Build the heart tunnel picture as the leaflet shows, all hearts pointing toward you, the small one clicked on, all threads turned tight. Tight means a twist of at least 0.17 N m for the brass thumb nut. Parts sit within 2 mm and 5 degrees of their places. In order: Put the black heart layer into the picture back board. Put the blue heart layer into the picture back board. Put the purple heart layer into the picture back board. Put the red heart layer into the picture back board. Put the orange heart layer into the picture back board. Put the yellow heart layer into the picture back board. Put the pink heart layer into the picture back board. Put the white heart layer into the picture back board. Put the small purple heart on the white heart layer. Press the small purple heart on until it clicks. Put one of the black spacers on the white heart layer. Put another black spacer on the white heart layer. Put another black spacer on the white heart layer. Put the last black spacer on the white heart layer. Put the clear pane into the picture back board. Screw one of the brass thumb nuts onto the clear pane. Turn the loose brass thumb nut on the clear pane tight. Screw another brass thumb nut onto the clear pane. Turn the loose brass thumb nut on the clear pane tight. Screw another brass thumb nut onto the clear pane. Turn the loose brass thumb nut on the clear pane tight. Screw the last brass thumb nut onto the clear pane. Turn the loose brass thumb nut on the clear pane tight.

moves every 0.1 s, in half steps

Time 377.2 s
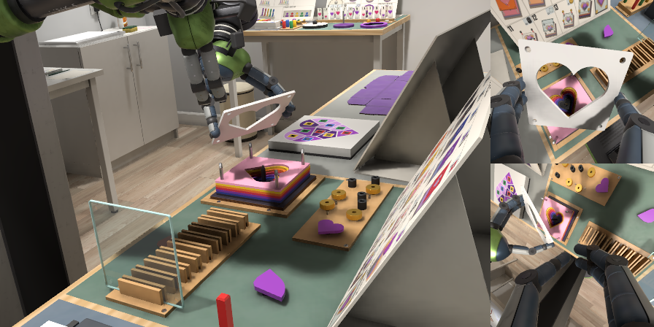C522 R482548439511593534501534406006t500488645i512511647m488511647e396507430 L497570477533579448411507455125t500570645i512429646m488428646e413505537

R423532389467544520500 L508528507535450540500
R423532389467544520500 L509530509535452540500
R423532389467544520500t500499500 L509530509535452540500
R423532389467544520500 L509530509535452540500
R427536393467544520500 L507530508535450540500
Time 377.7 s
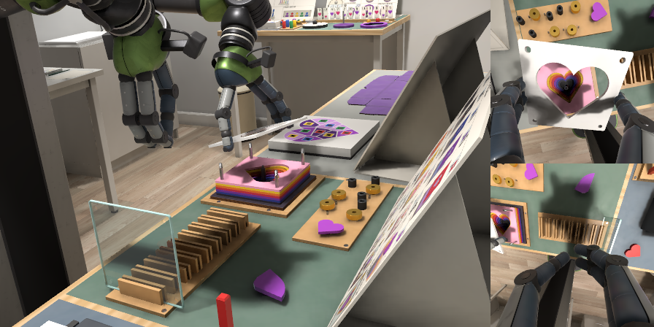C522 R467555415505600509467510406007t500487645i512511647m488511647e383508434 L499577479519596481432499427125t500570645i512429646m488428646e421506537

R430540399469540518500 L509530509535450540500
R443544420473532514500 L508532507530458534500
R463546450481520509500 L506536506522470525500
R482540475 L502532504513482515500
hold
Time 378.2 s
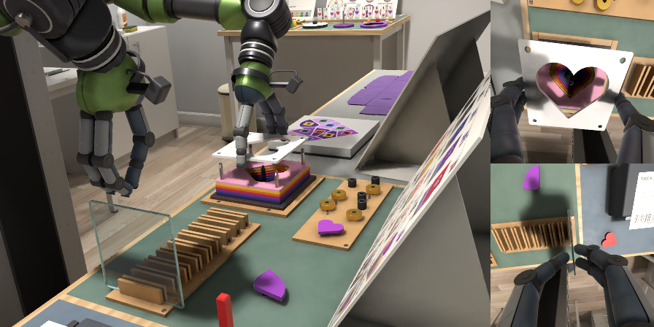C522 R458564401497600494451494413007t500487645i512511647m488511647e379508437 L500584481501600501452501412125t500570645i512429646m488428646e432508533

L500508502
hold
L498498502500500500500
hold
hold
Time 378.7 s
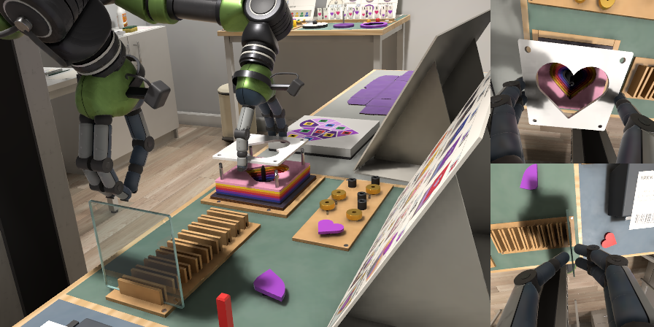C522 R457564401497600494451493413007t500487645i512511647m488511647e378508437 L500585481500600501452501412125t500570645i512429646m488428646e433508532

L500512500
L500524500500500502500
L500532500
L500532500
L498524502
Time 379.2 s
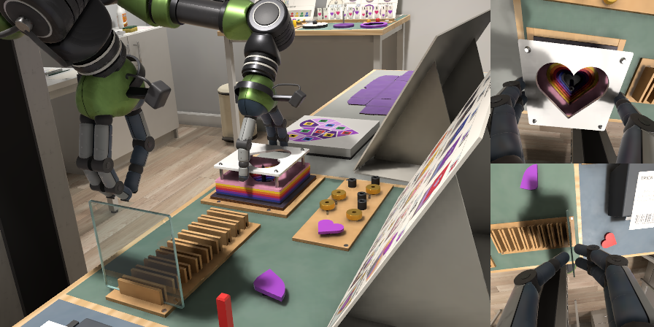C522 R458564401497600494451493413007t500487645i512511647m488511647e378508437 L500590481499600502452501412125t500570645i512429646m488428646e435508532

L498512502
hold
hold
hold
L498500502
L498492502500500500500
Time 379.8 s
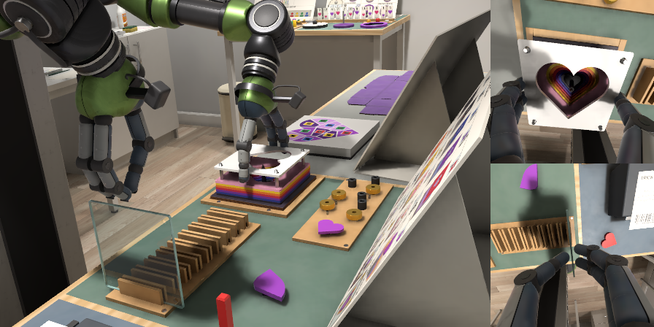C522 R458564401497600494451493413007t500487645i512511647m488511647e378508437 L500590481500600502452501412125t500570645i512429646m488428646e435508531

L498486500
L498482500
hold
hold
R498500502
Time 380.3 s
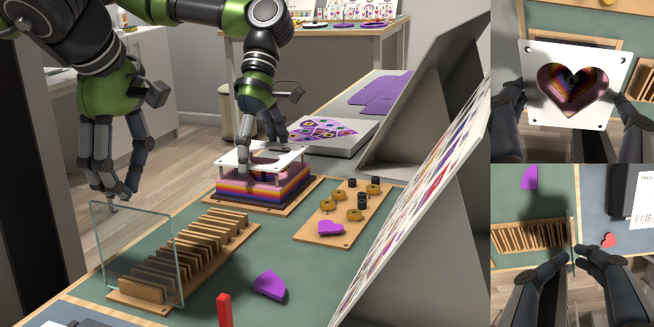C522 R458564401497600494451493413007t500487645i512511647m488511647e378508437 L500588481500600502452501412125t500570645i512429646m488428646e434508532

hold
L500498500
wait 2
L498500502
L498504504
L498514504t500465505i500532506m500530506
L498522502
L498520500
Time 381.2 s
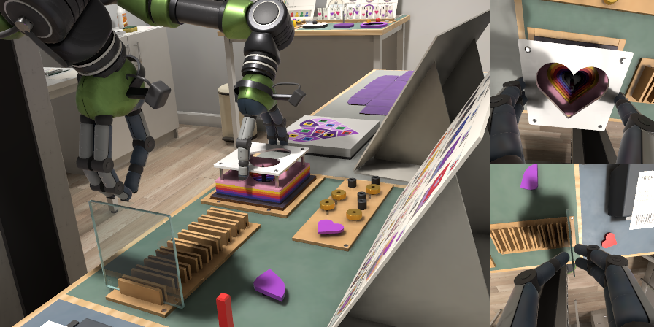C522 R458564401497600494451493413007t500487645i512511647m488511647e378508437 L500590481500600502452501412125t500570645i512428646m488428646e434508532

hold
hold
hold
hold
L498492502
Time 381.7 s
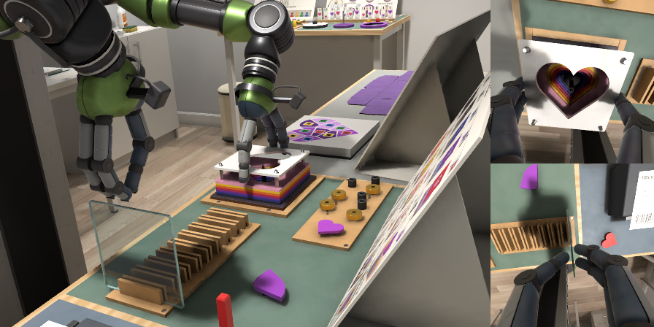C522 R458564402497600494451493413007t500487645i512511647m488511647e378508437 L500590481499600501452500412125t500570645i512428646m488428646e435508531

L498482502
L498480500
hold
hold
hold
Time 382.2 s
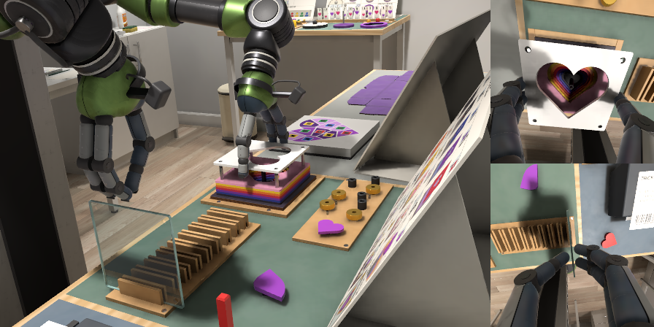C522 R458564401497600494451493413007t500487645i512511647m488511647e378508437 L500588481500600501452501412125t500570645i512428646m488428646e434508532

L500498502
hold
L500500502
hold
L498508502
L498518502
L498522502
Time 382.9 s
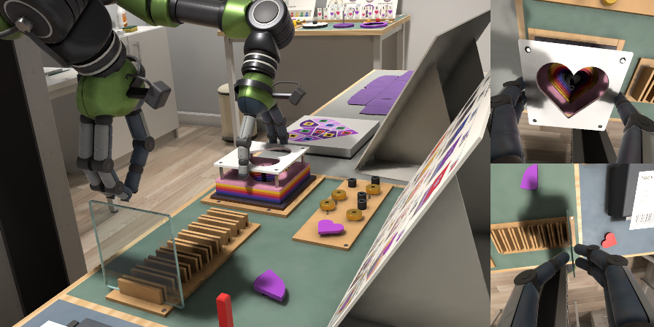C522 R458564401497600494451493413007t500487645i512511647m488511647e378508437 L500589481500600502452501412125t500570645i512428646m488428646e434508532

L498516502
hold
hold
hold
L500490502
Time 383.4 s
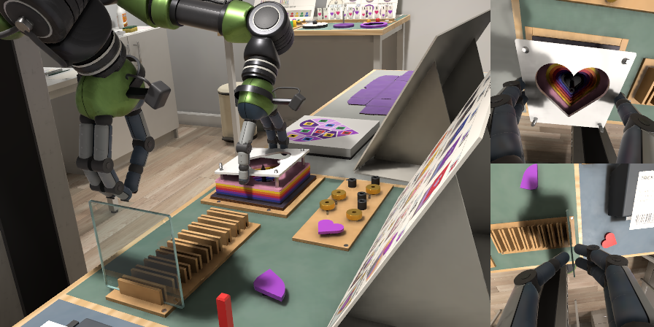C522 R458564401497600494451493413007t500487645i512511647m488511647e378508437 L500591481500600501452501412125t500570645i512428646m488428646e435508531

L500480502
L500480502
hold
hold
hold
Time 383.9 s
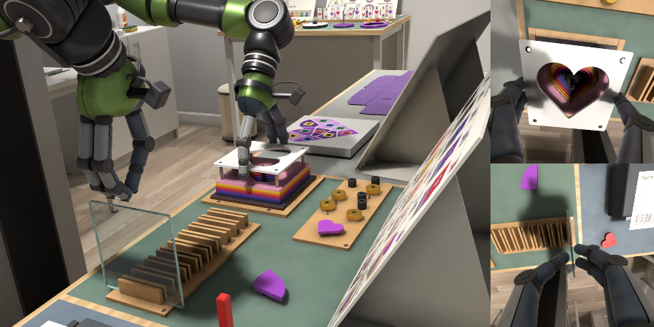C522 R458564401497600494451493413007t500487645i512511647m488511647e378508437 L500588481500600502452501412125t500571645i512429646m488428646e434508532

hold
L498494500498500498500
hold
L496504500
L496520500
L498522500
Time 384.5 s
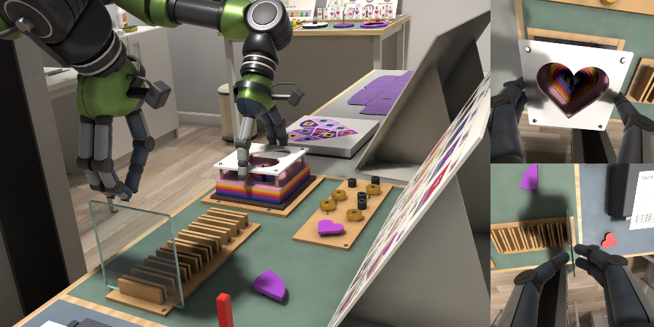C522 R458564402497600494451493413007t500487645i512511647m488511647e378508437 L500590481500600501452501412125t500571645i512429646m488428646e434508532

hold
hold
hold
hold
L498508502
L498516500
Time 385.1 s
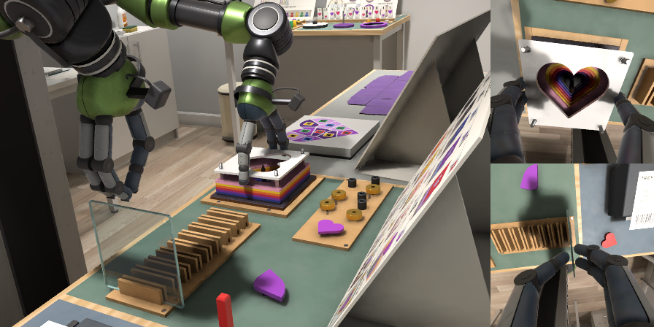C522 R458564401497600494451493413007t500487645i512511647m488511647e378508437 L500592481500600501452501412125t500571645i512429646m488428646e434508532

L498522500
L498522500
L498516502
hold
hold
hold
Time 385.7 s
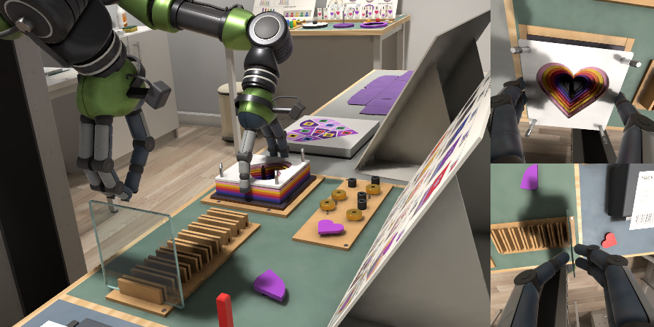C522 R458564401497600494451493413007t500487645i512511647m488511647e378508437 L500595481501600501452501412125t500570645i512429646m488428646e436508531

Lt500483504i500516504m500515504
Lt500499500i500500501m500500501
L498502500502500502500t500501500i500499500m500499500
Lt500502500i500498500m500498500
Lt500503501i500498500m500498500
L500496500t500508498i500494497m500494497
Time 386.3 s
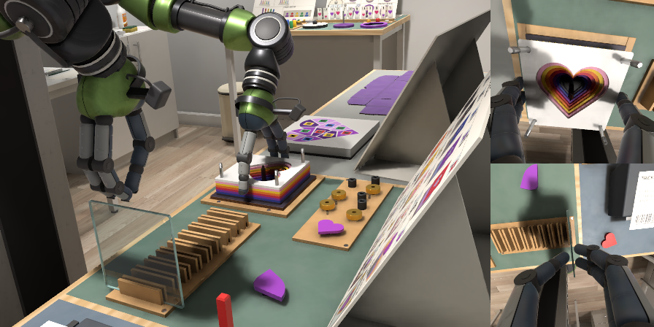C522 R458564401497600494451493413007t500487645i512511647m488511647e378508437 L500595481500600502452501412126t500574645i512425646m488424646e436508531

L500482502498500498500t500509496i500493496m500493496
L500464502t500506497i500495497m500496497
L498442502i500498499
L498426502
L496428502
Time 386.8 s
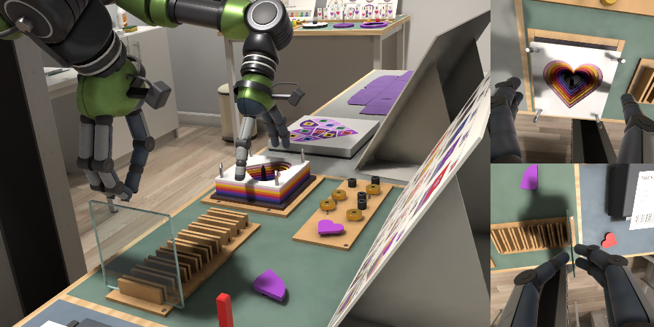C522 R458564401497600494451493413007t500487645i512511647m488511647e378508437 L500587481501600501452501412126t500583641i512419642m488419642e433508532

L498442500t500499500
L498464500
hold
hold
hold
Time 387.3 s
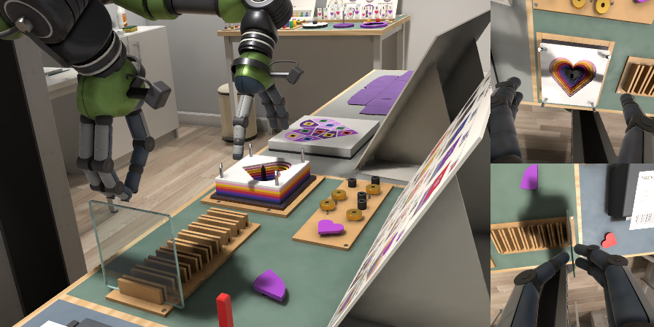C522 R458564401497600494451493413007t500487645i512511647m488511647e378508437 L500580481501600501452501412126t500582641i512419643m488419642e432508533

hold
L503500492500496500500t500493504i500509504m500506504
L507502482500492500500t500490504i500512504m500510504
L512502473500490500500t500490503i500511503m500510504
L516502467500488500500t500489501i500510501m500509502
L523502455498486500500t500487500i500513500m500514500
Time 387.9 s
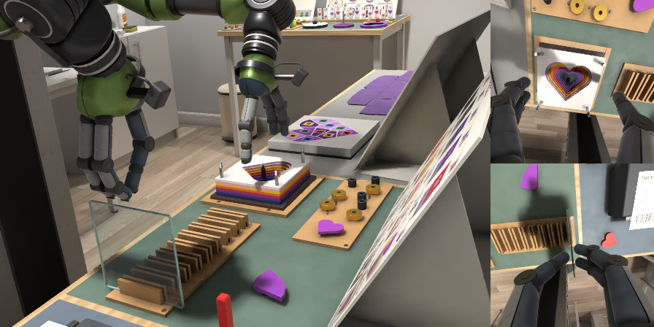C522 R458564401497600494451493413007t500487645i512511647m488511647e378508437 L502580477500600501457501410121t500570645i512432646m488430647e434508532

L528502446498482500500t500488500i500512500m500512500
L530504438498480500500t500488500i500512500m500511500
L530504434498480500500t500488500i500512500m500512500
L533504430498480500500t500488500i500512500m500512500
L533504430498480500500t500488500i500512500m500512500
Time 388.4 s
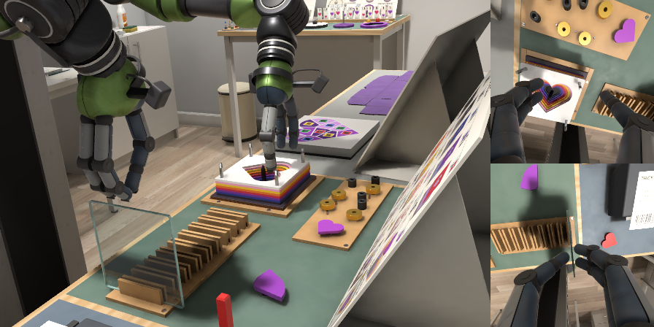C522 R458564401497600494451493413007t500487645i512511647m488511647e378508437 L508581464500600501470501405082t500550646i512452646m488450647e443508527

L535502428498480500500t500488500i500512500m500512500
L535504430498480500500t500488500i500512500m500512500
L535504430498478498500t500489500i500511500m500512500
L535506430498478498500t500495500i500505500m500505500
L532510434498482498500t500496500i500504500m500505500
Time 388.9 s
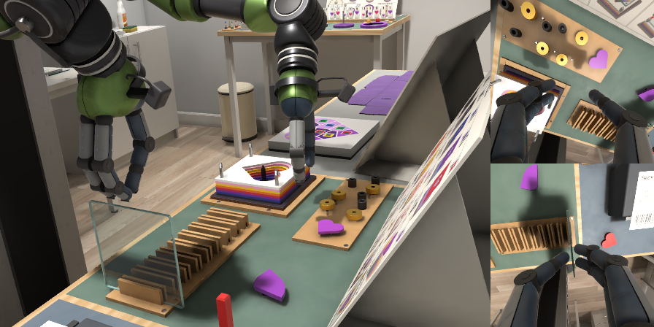C522 R458564401497600494451493413007t500487645i512511647m488511647e378508437 L516583449500600500485500401050t500533646i512468647m488466647e453506518

L528516438498484500500t500497500m500502500
L526526446498486500500t500490498i500507499m500507499
L523532451498488500500t500497500i500502500m500502500
L518534463t500502500i500499500m500501500
L512532477
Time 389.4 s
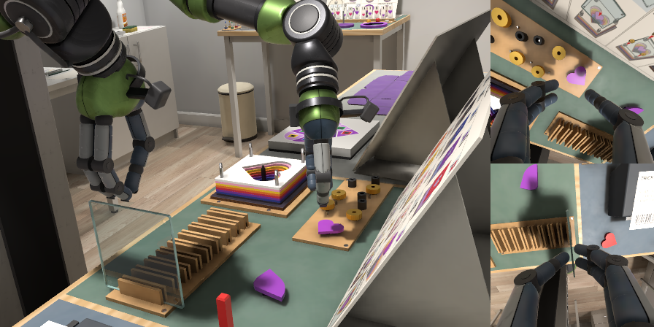C522 R458564401497600494451493413007t500487645i512511647m488511647e378508437 L522588437500600499494499400041t500528645i512471646m488470646e462502509

L505528488i500499500
L500526496
hold
L500508500
hold
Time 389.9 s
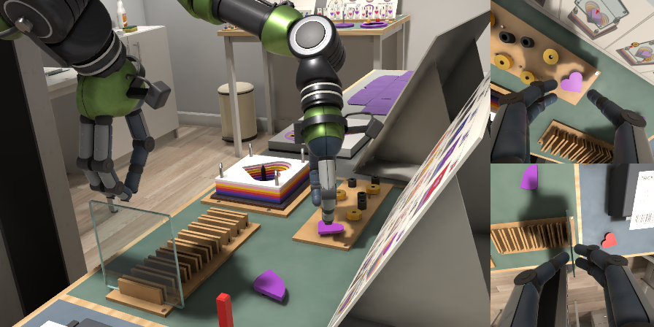C522 R458564401497600494451493413007t500487645i512511647m488511647e378508437 L523593436500600499495499400044t500531645i512470646m488470646e465500505

hold
L498498502
hold
hold
L498508502500498500500
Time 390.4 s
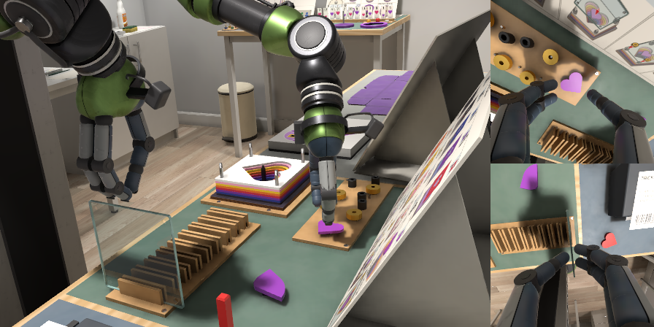C522 R458564401497600494451493413007t500487645i512511647m488511647e378508437 L523593436500600499495499400044t500531645i512470646m488470646e465500505

L498520502500496500500
L498534502
L498542502
L498532502
hold
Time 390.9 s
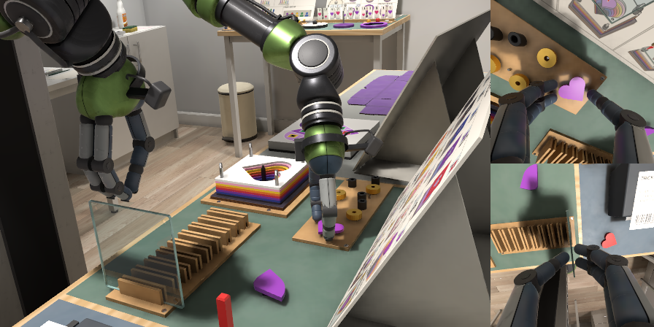C522 R458564401497600494451493413007t500487645i512511647m488511647e378508437 L522600436500600499496499400044t500531645i512470646m488470646e468498502

hold
hold
hold
Lt500492500i500508500m500508500
Lt500498500i500501500m500501500
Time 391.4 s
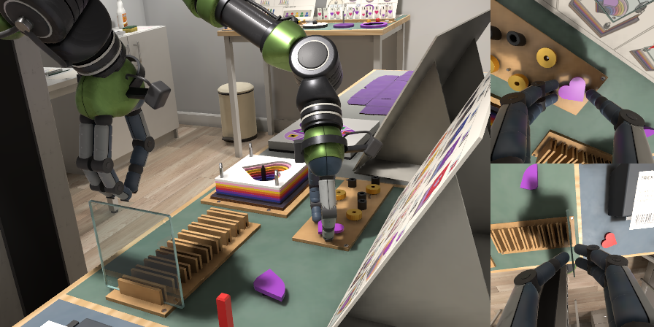C522 R458564401497600494451493413007t500487645i512511647m488511647e378508437 L522600436500600499496499400037t500528645i512474646m488473646e469497502

Lt500495499i500504499m500504499
Lt500494499i500504499m500505499
Lt500494499
Li500504500
L500486500t500496499i500504500m500504500
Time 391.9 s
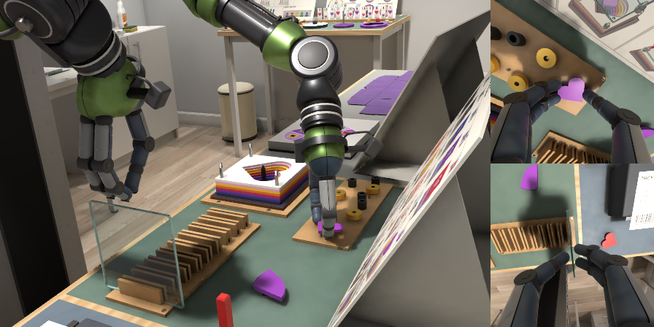C522 R458564401497600494451493413007t500487645i512511647m488511647e378508437 L522600436500600499496499400031t500524645i512476646m488476646e469497502

L500466500
L493442514m500505499
L479420541t500495499i500504499
L463412576500512500500
L449416607500532500500
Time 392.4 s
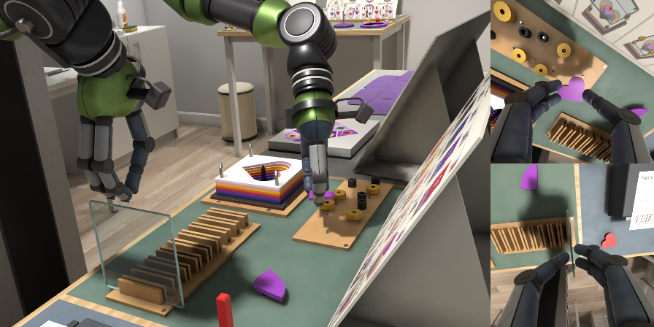C522 R458564401497600494451493413007t500487645i512511647m488511647e378508437 L519587443500600499493499400030t500524645i512477646m488476646e459503512

L439434632502564500500
L433458644502598500500
L430480648502622500500
L430492646502636502500
L440506626502628502500
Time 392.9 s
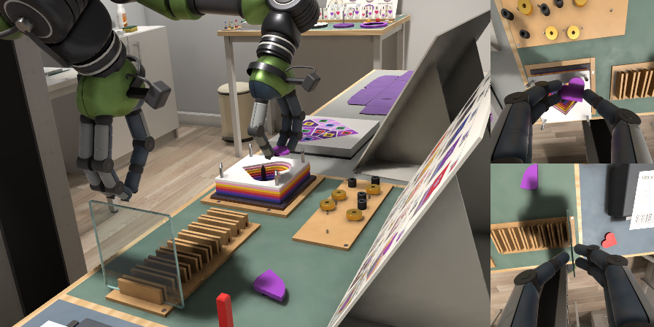C522 R458564402497600494451493413007t500487645i512511647m488511647e378508437 L507580469501600499434500425030t500524645i512477646m488476646e445507526

L454520591502606504500
L470536554502574504500
L484544527502542504500
L493538512502518502500
L498522504
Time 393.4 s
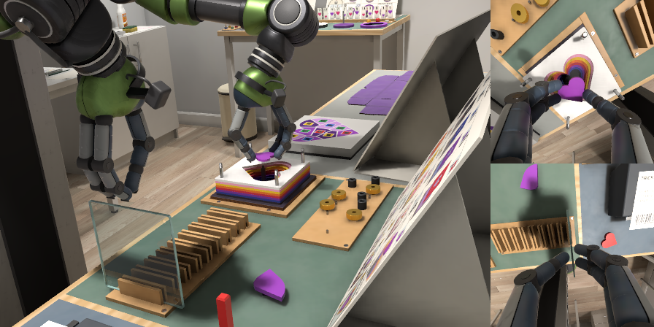C522 R458564401497600494451493413007t500487645i512511647m488511647e378508437 L501587482499600500405499468030t500524645i512477646m488476646e444507526

hold
hold
hold
L498500500500504496500
L496500500501506492500
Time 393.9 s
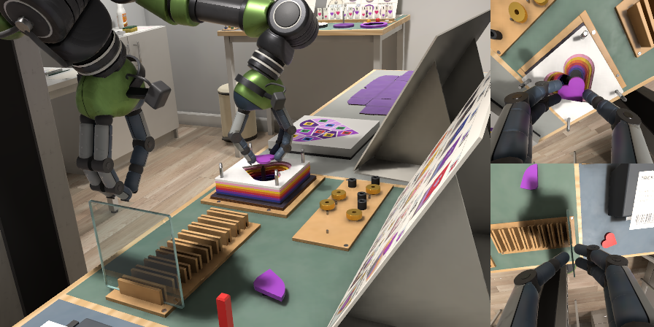C522 R458564401497600494451493413007t500487645i512511647m488511647e378508437 L501588482500600500405500469030t500524645i512477646m488476646e445507526

L496504500
L496510500
L498514500
L500514500
hold
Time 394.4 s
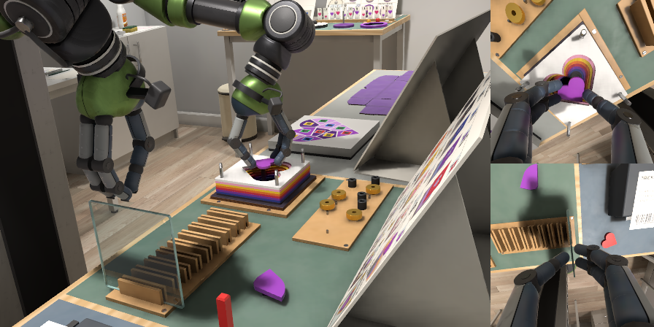C522 R458564401497600494451493413007t500487645i512511647m488511647e378508437 L501590482503600500404503471030t500524645i512477646m488476646e444507526

L498504502
hold
hold
Lt500498500i500502500m500502500
L498500500502500500500t500501500i500501500m500500501
Lt500501500i500498500m500498500
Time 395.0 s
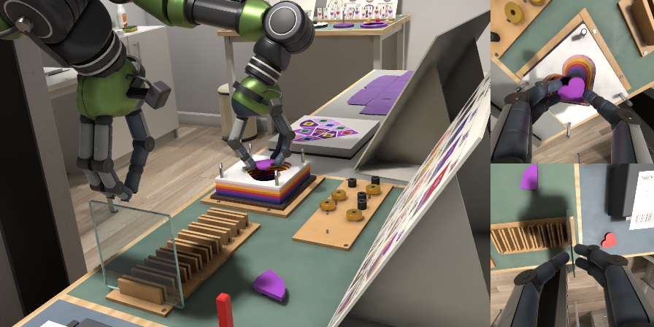C522 R458564401497600494451493413007t500487645i512511647m488511647e378508437 L501590482503600500404503471031t500524645i512476646m488476647e444507526

L498498500t500503500i500497500m500497500
L500484502500498500500t500504500i500496500m500496500
L502468504498494498500t500505500i500495500m500495500
L505468510500476494500t500504500
L511478515505456490500t500503500i500497500
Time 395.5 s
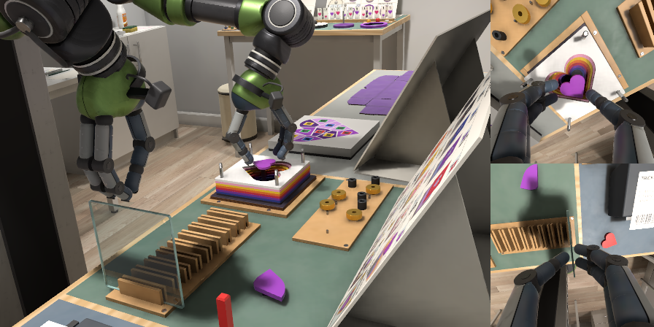C522 R458564401497600494451493413007t500487645i512511647m488511647e378508437 L501587482504600501406504467042t500530645i512471646m488470647e443508527

L515488521509440489500
L519492521509434487500
L517494519507442488500
L511494515505456490500
L505496508504474494500
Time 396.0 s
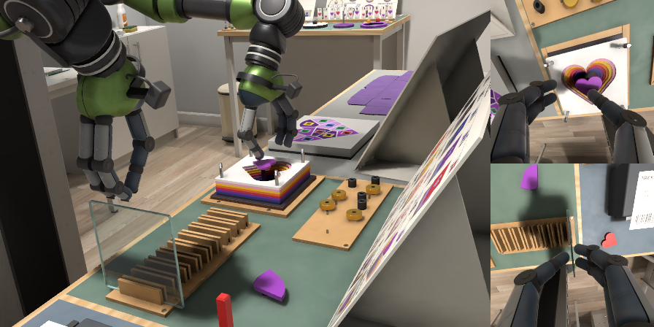C522 R458564401497600494451493413007t500487645i512511647m488511647e378508437 L505585486509599509428513432045t500532645i512469646m488469647e437508530

L502498506502488496500
hold
hold
hold
L500506500
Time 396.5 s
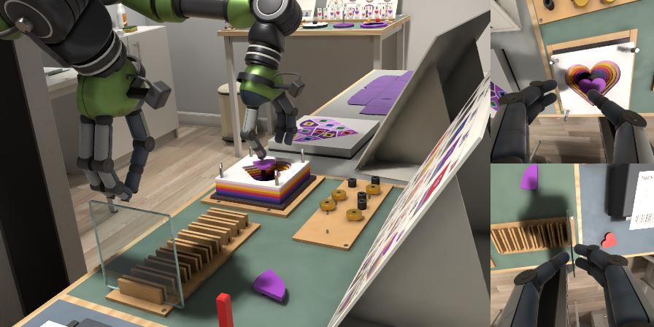C522 R458564401497600494451493413007t500487645i512511647m488511647e378508437 L505585487510599511432515429045t500532645i512469646m488469647e436508531

L500512500
L500516500
L498516500
L498514500
L498518502
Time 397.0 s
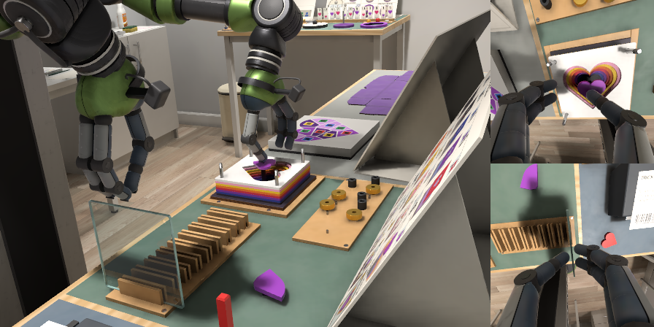C522 R457564401497600494451493413007t500487645i512511647m488511647e378508437 L505587486510599510431514429043t500530644i512469647m488469647e437508530

L500520504t500503502
L500522504
Lt500505503
hold
Lt500507503
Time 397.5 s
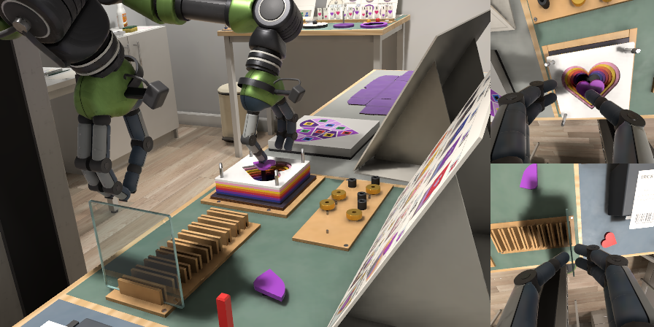C522 R457564401497600494451493413007t500487645i512511647m488511647e378508437 L505587486509599509431513429042t500528644i512469646m488469647e438508530

Lt500508503
Lt500509503
Lt500509503
L500508504t500495502i500508500m500509500
L500488504t500490501i500512500m500512500
L520468497504498496500t500489501i500512500m500512500
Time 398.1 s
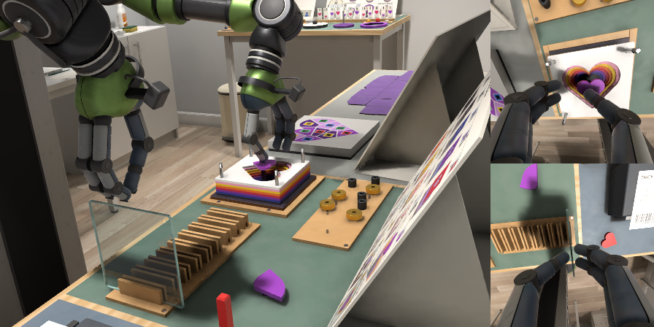C522 R457564401497600494451493413007t500487645i512511647m488511647e378508437 L505587486509599510431514429029t500523646i512477647m488478647e437508530

L557452484502494498500t500497499i500502500m500502500
L596456470498490500500t500494498i500505499m500506499
L627476458496486502500t500497500i500503500m500503500
L637512455496484504500t500497499i500502499m500503499
L633546456494482506500t500495499i500504499m500504499
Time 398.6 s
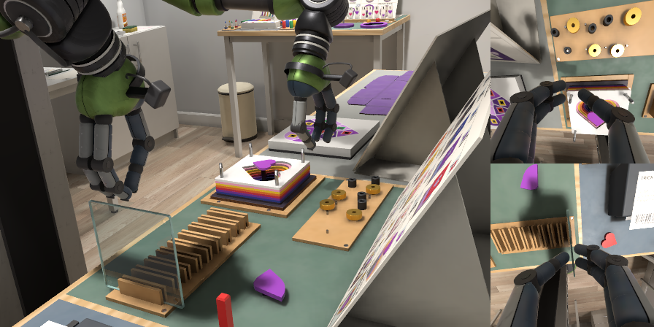C522 R458564401497600494451493413007t500487645i512511647m488511647e378508437 L528582479507599509437512423016t500517645i512483646m488484646e454506523

L606568467494484504500t500499500i500501500m500501500
L570570478494486502500t500497500i500502500m500503500
L535552490t500502501i500500501m500499501
L510528499498496500500
L500510500
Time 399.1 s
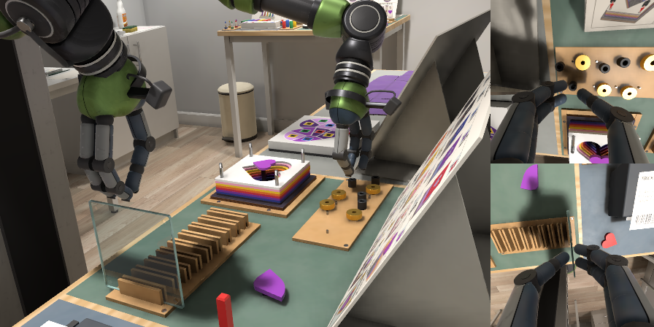C522 R458564402497600494451493413007t500487645i512511647m488511647e378508437 L540594475505600507443508418015t500516645i512484647m488485647e475498515

Lm500499500
hold
hold
hold
hold
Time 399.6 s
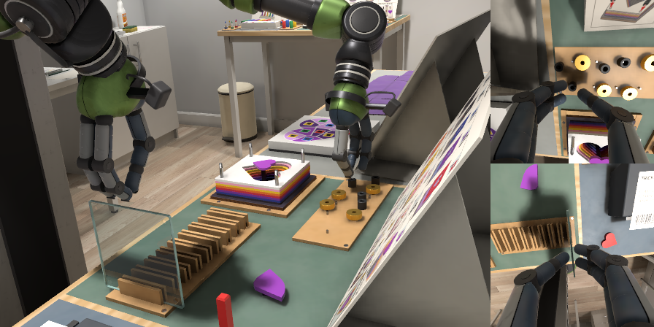C522 R458564401497600494451493413007t500487645i512511647m488511647e378508437 L540594475505600507443508418015t500517645i512484647m488484647e475498515

L496504502
L496514502
L496528502
L498536500
L498530500
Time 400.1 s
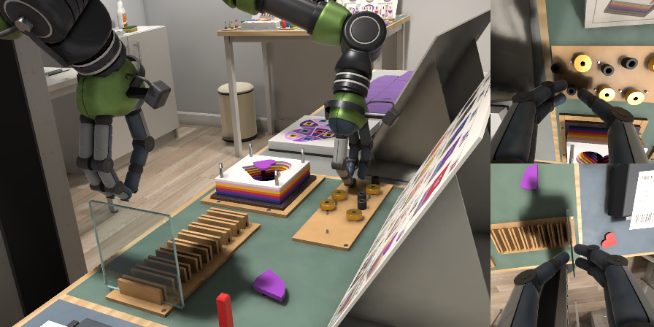C522 R458564401497600494451493413007t500487645i512511647m488511647e378508437 L539599475505600507443508418015t500517645i512484647m488484647e478497514

hold
hold
hold
hold
L498500502500498500500
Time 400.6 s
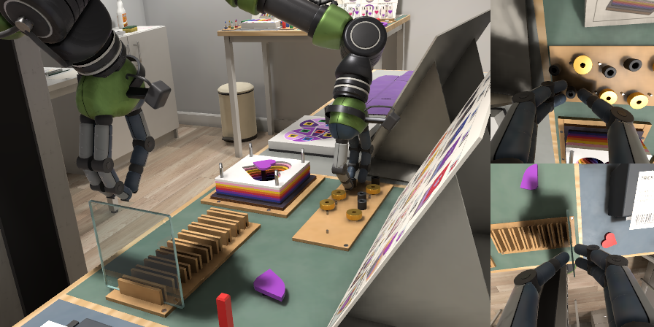C522 R458564401497600494451493413007t500487645i512511647m488511647e378508437 L539600475505600507443508418015t500516645i512484647m488484647e480496513

Lt500497500i500504500m500504500
Lt500496500i500505500m500505500
Lt500496500i500505500m500505500
Lt500496500i500505500m500505500
Lt500496500i500505500m500505500
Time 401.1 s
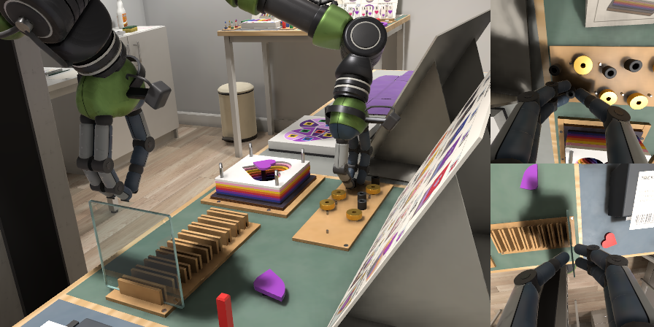C522 R458564401497600494451493413007t500487645i512511647m488511647e378508437 L540600475505600507444508418006t500512645i512490647m488489647e480495513

Lt500501500i500505500m500501500
Lt500498499i500502499m500503499
Lt500495498i500503498m500505498
L498496500t500493497i500504497m500506497
L498478500i500504498
